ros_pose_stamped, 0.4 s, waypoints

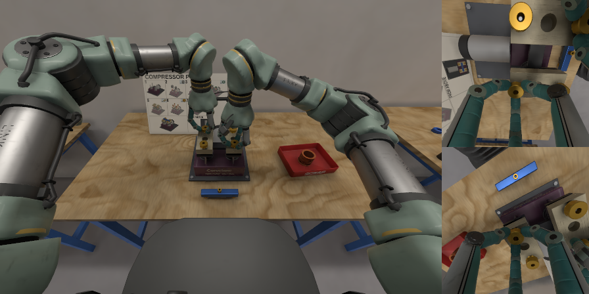R 467 -47 187, 0 1 -100, 84 55 1, 21, tips 0 -18 146, 17 9 146, -15 9 145. L 547 58 186, 0 0 -100, -84 -55 -1, 21, tips 0 19 145, 16 -8 145, -17 -9 145. Base. Head 0 45. Camera 107 0 529, 70 0 -71, 0 -100 0
right_pose: {position: {x: 0.4669, y: -0.0469, z: 0.1867}, orientation: {x: -0.476, y: -0.879, z: -0.005, w: 0.001}}
right_gripper: {position: 0.0213}
right_thumb: {thumb_x: 0.0000, thumb_y: -0.0184, thumb_z: 0.1456}
right_index: {index_x: 0.0172, index_y: 0.0093, index_z: 0.1458}
right_middle: {middle_x: -0.0154, middle_y: 0.0095, middle_z: 0.1451}
left_pose: {position: {x: 0.5474, y: 0.0584, z: 0.1856}, orientation: {x: -0.879, y: 0.476, z: -0.001, w: 0.002}}
left_gripper: {position: 0.0213}
left_thumb: {thumb_x: 0.0000, thumb_y: 0.0193, thumb_z: 0.1454}
left_index: {index_x: 0.0157, index_y: -0.0084, index_z: 0.1453}
left_middle: {middle_x: -0.0165, middle_y: -0.0092, middle_z: 0.1453}
base: {forward: 0.0000, left: 0.0000, turn_left: 0.000}
head: {pan: 0.001, tilt: 0.787}

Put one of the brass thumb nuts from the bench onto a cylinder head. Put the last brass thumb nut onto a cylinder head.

right_pose: {position: {x: 0.4671, y: -0.0467, z: 0.1854}, orientation: {x: -0.396, y: -0.918, z: 0.000, w: -0.001}}
right_gripper: {position: 0.0085}
right_thumb: {thumb_x: 0.0000, thumb_y: -0.0189, thumb_z: 0.1457}
right_index: {index_x: 0.0173, index_y: 0.0099, index_z: 0.1458}
right_middle: {middle_x: -0.0155, middle_y: 0.0100, middle_z: 0.1452}
left_pose: {position: {x: 0.5467, y: 0.0591, z: 0.1839}, orientation: {x: -0.918, y: 0.396, z: -0.001, w: 0.002}}
left_gripper: {position: 0.0085}
left_thumb: {thumb_x: 0.0000, thumb_y: 0.0199, thumb_z: 0.1455}
left_index: {index_x: 0.0158, index_y: -0.0090, index_z: 0.1454}
left_middle: {middle_x: -0.0166, middle_y: -0.0097, middle_z: 0.1453}
base: {forward: 0.0000, left: -0.0001, turn_left: 0.000}
head: {pan: 0.003, tilt: 0.785}
